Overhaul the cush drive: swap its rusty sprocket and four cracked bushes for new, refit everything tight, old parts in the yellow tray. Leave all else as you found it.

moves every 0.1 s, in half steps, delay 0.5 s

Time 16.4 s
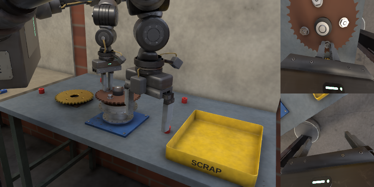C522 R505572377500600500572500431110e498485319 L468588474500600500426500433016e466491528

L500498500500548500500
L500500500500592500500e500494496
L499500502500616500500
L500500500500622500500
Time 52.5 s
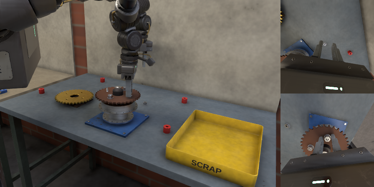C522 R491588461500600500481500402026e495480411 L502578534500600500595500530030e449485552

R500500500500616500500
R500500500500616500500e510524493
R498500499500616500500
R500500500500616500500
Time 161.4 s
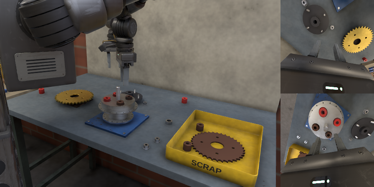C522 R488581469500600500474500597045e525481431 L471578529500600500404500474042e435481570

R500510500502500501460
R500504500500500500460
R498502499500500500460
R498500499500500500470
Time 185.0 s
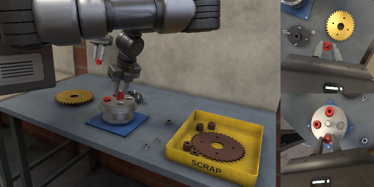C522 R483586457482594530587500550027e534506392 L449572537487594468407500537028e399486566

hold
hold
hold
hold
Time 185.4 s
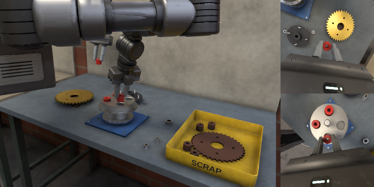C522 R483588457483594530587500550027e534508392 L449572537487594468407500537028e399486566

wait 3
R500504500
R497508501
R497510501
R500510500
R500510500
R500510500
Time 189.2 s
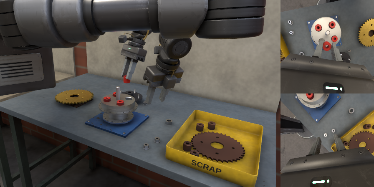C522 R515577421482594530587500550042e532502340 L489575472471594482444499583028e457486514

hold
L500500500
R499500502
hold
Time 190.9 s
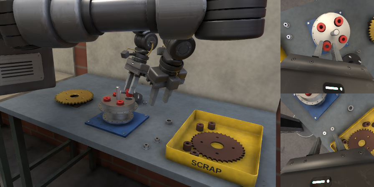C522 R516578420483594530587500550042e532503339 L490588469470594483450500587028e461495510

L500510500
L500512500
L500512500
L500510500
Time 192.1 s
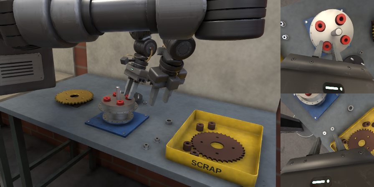C522 R516578420483594530587500550042e532503339 L490594470470594483450500587028e461499510

R509512524497500497500 L500470500501500498500
R519526550492500494500 L498436504502500496500
R528540580486500492500 L500410520504500491500
R533550598483500490500 L500408544507500488506
R537554606481500487500e509508657 L500438579508500486500e460436546
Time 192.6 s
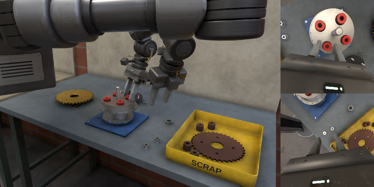C522 R516578420483594530587500550042e532503339 L490595470470594483450500587042e462500510

R539556609481500487503e495508660 L497474610507500488511e456458559
R540554607481500487500 L495498625507500488500
R539554605483500488500 L496502627507500488505
R531554584485500489500 L496508627507500488500
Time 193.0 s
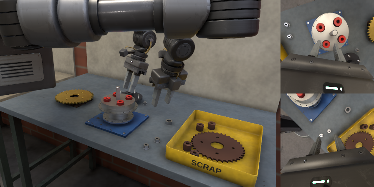C522 R520583429486596525587500550042e535504353 L490584471473595485450500587042e459491512

R524554561487500490500 L498518624508500486500
R513548530491500492500 L498546604509500484500
R506538511494500493500 L499574582511500485500
R504524500 L501586548509500489500
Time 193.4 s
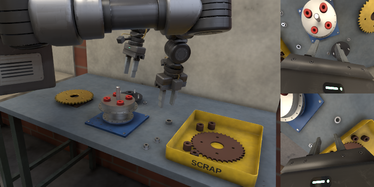C522 R529594451492599511587501550045e536506385 L490576491482598490450500587053e450482524

R503512499 L504580521506500492503
L503564503503500493500
R501502498 L500542500e500538511
L498524499502500496500e499526508
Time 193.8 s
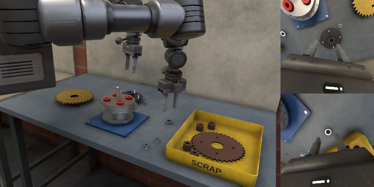C522 R534605464498600501586501550045e529512407 L490580516492600495450501587058e442483537

L500512500e501516503
L501504498e503508499
hold
hold
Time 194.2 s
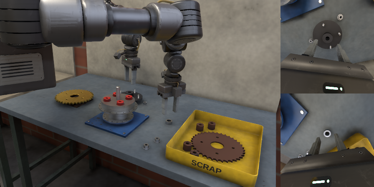C522 R534608464500600500586500550045e528514409 L490597523499600499450500587061e441494542

hold
R500522500 L498524499
R500544500 L498548499
R500552500 L498558499
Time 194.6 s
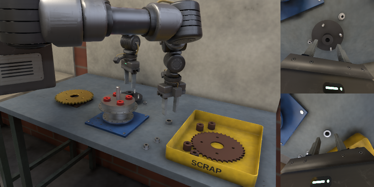C522 R534609464500600500586500550045e528514409 L490600523500600500450500587061e441498543

R502542501 L500548500
R500528500 L499534502
R498516499 L498522499
R498508499 L498510499
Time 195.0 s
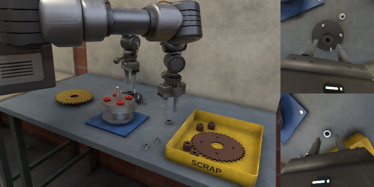C522 R534610464500600501587500550045e528515409 L490602523500600500450500587061e442499543

hold
L502500501
R500498500500500500460 L500500500500500500460
R500498500500502500460 L500500500500500500460
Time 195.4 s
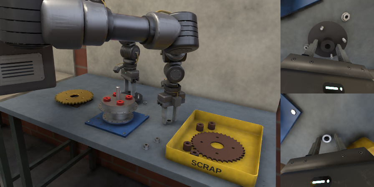C522 R535619464500600500587500550045e527522410 L490612523500600500450500587061e443507542

R500498500500502500460 L500498500500500500460
R500500500500500500460 L500500500500500500460
L501500498500500500490
L501500498500500500490
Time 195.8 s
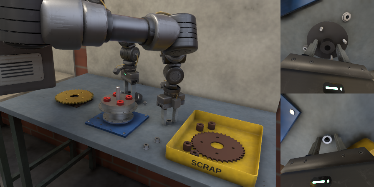C522 R534620464500600500587500550045e527522411 L490613523500600500450500587061e443508542

L501500498500500500490
hold
hold
hold
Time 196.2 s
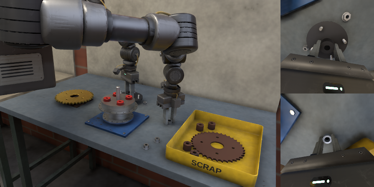C522 R534620464500600500587500550026e527522411 L490613523500600500450500587042e443508542

hold
R500470500 L500468500
R501438498e510452493 L500432500
R503404493 L500394500
R504392480 L497374497
R516394454e516410453 L498366495e480408496
R528408431e518414434 L498372484e481410489
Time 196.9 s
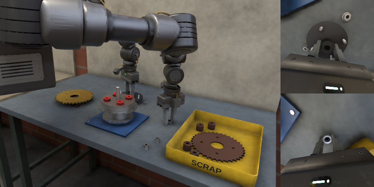C522 R534620464500600500587500550026e527522411 L490613523500600500450500587042e443508542

R535414419 L493388456e487420479
R534422417e513436421 L488410423
R529434430e504436436 L482442396
R521448448 L480472382
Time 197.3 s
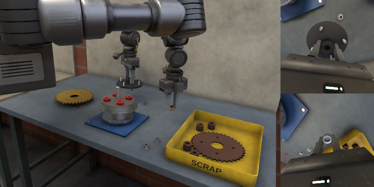C522 R535600462500600501587499550026e530510406 L490592523500600500450500587042e440495543

R510472472498500499500 L478492377
L479498375
L479500375
R500500500 L479500379
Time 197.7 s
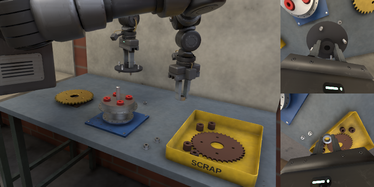C522 R542583446500600501587500550026e533494391 L488571512500600500450500587042e437479540

L482510402
L487520431
L494526464
L498526490e511516490
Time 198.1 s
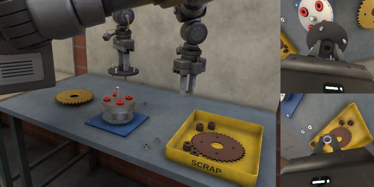C522 R544578441500600500587500550026e533488384 L483569486500600500450500587042e444476530

L499518502e504508495
L499506502
hold
hold
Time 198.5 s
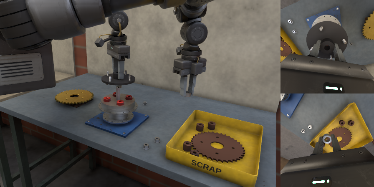C522 R544578440500600500587500550026e533488384 L480573468500600500450500587042e452478518

hold
hold
hold
hold
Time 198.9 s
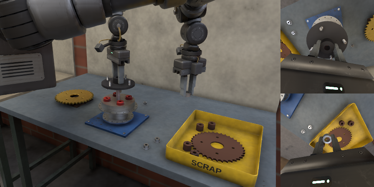C522 R544578441500600500587500550026e533488384 L480576467500600500450500587042e454481517

hold
hold
hold
L498500499
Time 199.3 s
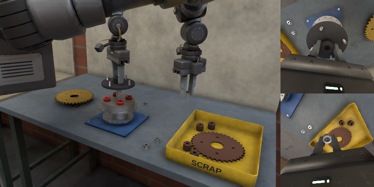C522 R544578441500600500587500550026e533488384 L480576467500600500450500587042e454481517

L498504499500498500500
L498506499
L498508499500498500500
L498508499500498500500
L498508499
L500508500
L500508500
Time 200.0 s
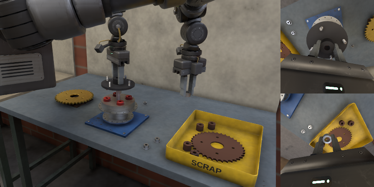C522 R544578441500600500587500550026e533488384 L480577467500600500449500586042e454481517

L500508500
L498508499
L498508499
L498508499
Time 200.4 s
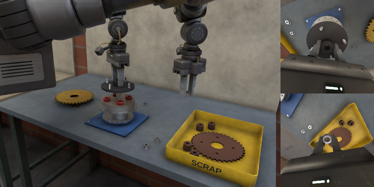C522 R544578441500600500587500550026e533488384 L480579467500600500449500586042e455483517

L498508499
L498506499
L500506500
L500508500
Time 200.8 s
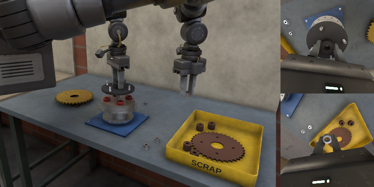C522 R544578441500600500587500550026e533488384 L480582467500600500449500586042e455485517

L498510499
L498508499
L500508500
L500508500
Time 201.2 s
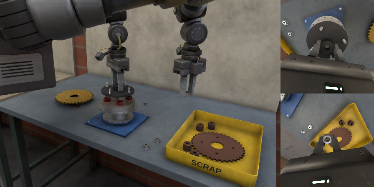C522 R544578441500600500587500550026e533488384 L480584467500600500449500586042e456487517

L498508499
L498506499
L500506500
L500508500
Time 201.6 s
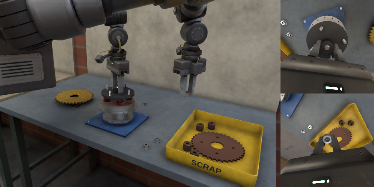C522 R544578441500600500587500550026e533488384 L480587467500600500449500586042e457488516

L498510499500500500518
hold
hold
hold
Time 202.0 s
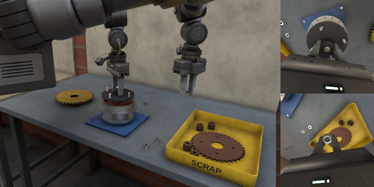C522 R544578441500600500587500550026e533488384 L480589467500600500449500586042e457490516

hold
hold
R475500511 L500472500
R447500520 L498444505
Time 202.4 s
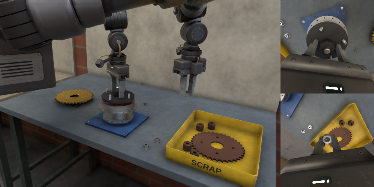C522 R544578441500600500587500550026e533488384 L479590467500600500449500586060e457492516

R416498533 L487430525
R396498542e488494543 L472436549e457444542
R386498546e484494556 L458460575
R386498546e482498560 L447488595
R388500547e472484569 L446504603
R390502546e462476577 L446506603
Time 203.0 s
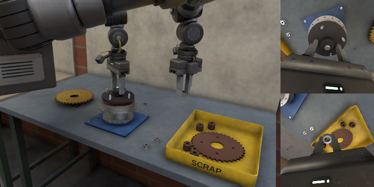C522 R539578443500600500587500550026e533488386 L480585468500600500449500586060e456488517

R387500544e459482578 L444504602
R387498542e456496579 L441502603
R402498538e459500569 L444504602
R421500531 L447504601
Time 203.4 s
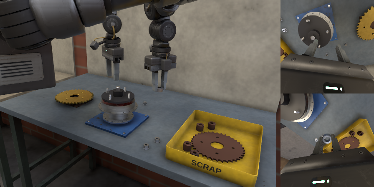C522 R517578452501600500587499550026e530487397 L472576482500600500449500586060e446480530

R445500522 L457504584
R463500514 L468502562
R479500508 L484500532
R490500502
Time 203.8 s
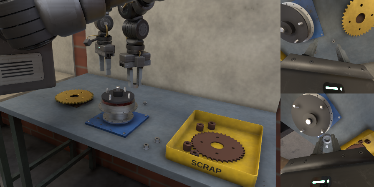C522 R494578461501600500587499550026e521484413 L461577503500600500449501586060e429480548

hold
L501500498
hold
hold
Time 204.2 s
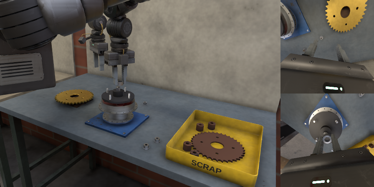C522 R481578467501600500587500550026e515484423 L452578522500600499449501586060e412483560

hold
hold
hold
hold
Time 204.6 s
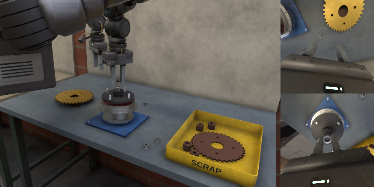C522 R480578467500600500587500550026e515484424 L451578523500600500449500586060e411483561

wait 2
R500504500
R500508500
R500510500
R500510500
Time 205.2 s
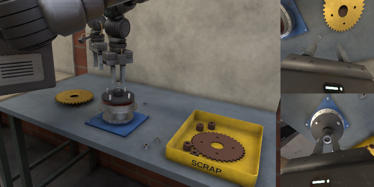C522 R480578467500600500587500550026e515484424 L451578523500600500449500586060e411483561

R500510500
R500510500
R500508500
R500510500
R500510500
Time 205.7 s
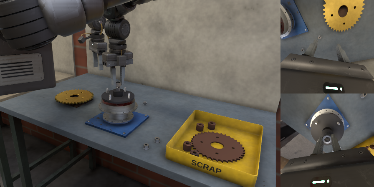C522 R480580467500600500587500550026e515486424 L451578523500600500449500586060e411483561

R500510500
R500510500
R500510500500500500519
hold
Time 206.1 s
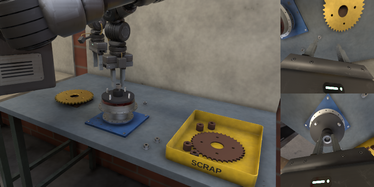C522 R480582468500600500587500550026e515487425 L451578523500600500449500586060e411483561

hold
hold
hold
hold
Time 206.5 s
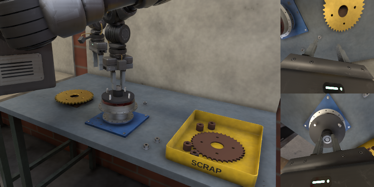C522 R480584468500600500587500550026e515489425 L451578523500600500449500586060e411483561

R501482498
R501466498
R500456500
R498460499
R498474499
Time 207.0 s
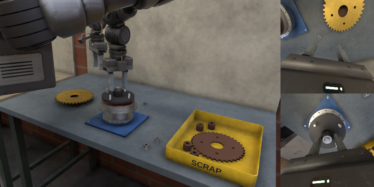C522 R480585468500600500587500550045e515490425 L451578523500600500449500586060e411483561

hold
hold
hold
B499500505
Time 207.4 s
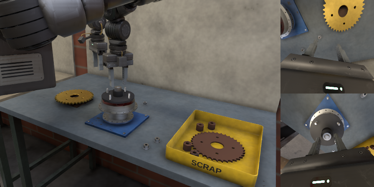C522 R480579468500600500587500550045e515486424 L451578523500600500449500586060e411483561

B496500518
L497500501 B492500537
R495498502 B489499552
L490498502 B488499560
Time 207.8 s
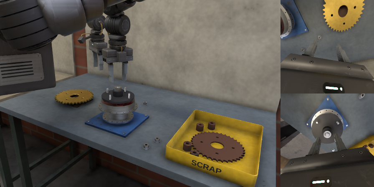C522 R480576468500600500587500550045e515483423 L451578523500600500449500586060e411483561

R495498502 B488499559
B489500549
L505500498 B492500533
L508500497 B497500515
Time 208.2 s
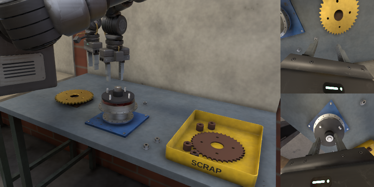C522 R475576472500600500583500556045e513483429 L442578525500600500443500582060e402483560

R507500499
R506502501e499492497
L502500501
hold
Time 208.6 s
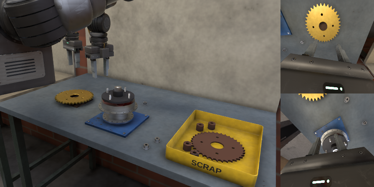C522 R459576482500600500573500568045e504483446 L418578529500600500430500572060e373483557

hold
hold
hold
L494512504498480499500
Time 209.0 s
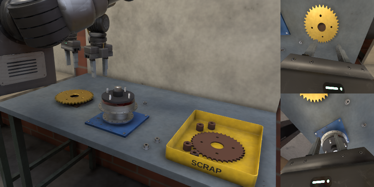C522 R459576483500600500572500569045e503483448 L417578529500600500429500571060e369483556

R497500503500500500507 L483526510495456496503
R477500518503500503500 L472540514492430494500
R453502536505500504523 L466548518489414495506
R432518555509500508500 L464554521486408496500e434546515
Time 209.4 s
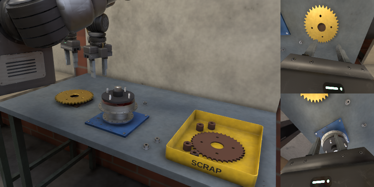C522 R459576482500600500572500569045e503482448 L417578529500600500429500571060e369483556

R421538566512500512504 L464554521486408496500
R430566559513500515500 L466554518486406498500
R448588543512500512500e480576531 L466552518483408499503
R472592523511500509500 L469544515484420502500
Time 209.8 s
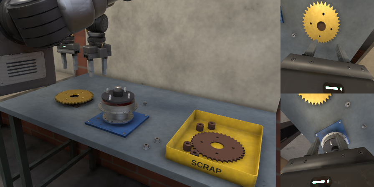C522 R456576485499600501572500569059e502483449 L413584531503600496409505540065e363488558

R487582510509498508500 L475536513486434502500
R497562501 L483526508490454502500
R501542498505500504500 L489518506493470501500
R500524500 L495510502496482500500
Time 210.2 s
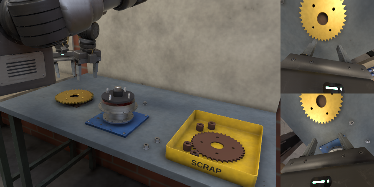C522 R441586497491599509572501569070e494492457 L406596535510599490404507473069e350499561

R500512500 L497504501497490501500
hold
L500500500
hold
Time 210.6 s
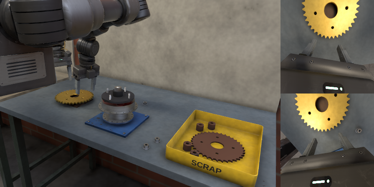C522 R439601500486598513571501570070e494506459 L401603538514598486424501435069e339506561

hold
R501528503 L503528499e509508504
R499556506 L507556499
R500564504 L506564501
R500554504 L504552500501500498500
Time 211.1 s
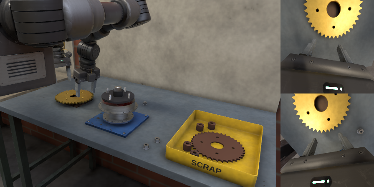C522 R439604500485598515572500570070e495509459 L401604539514598485428500430069e338508561

R496534505 L504532495
R489516506 L507516488
R487504510 L510506487
R489502510 L512502488
